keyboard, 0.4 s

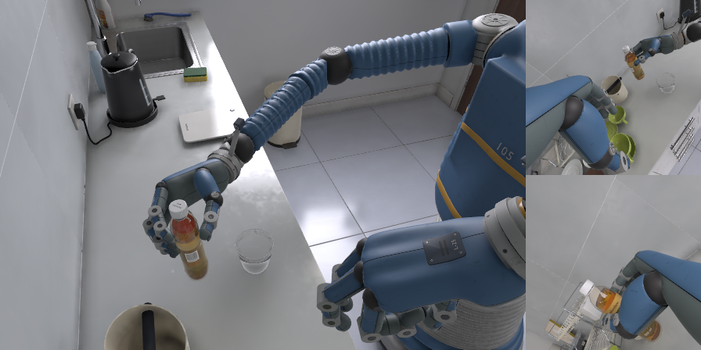R -155 639 507, 18 0 -98, -98 0 -18, 45, tips 27 40 197, 36 112 199, 7 111 199, -21 109 192. L 178 544 285, 0 100 -1, 100 -1 -10, 101, tips 27 -9 198, 41 -134 200, 11 -138 200, -18 -64 106. Camera 1702, 0 69 73, 100 0 0

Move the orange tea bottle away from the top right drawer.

R> d83 r21 s17 e2 x15 L> a3 r3 w25 e16 x26 thumb 0 -12 0 index 0 6 0 middle 0 9 0
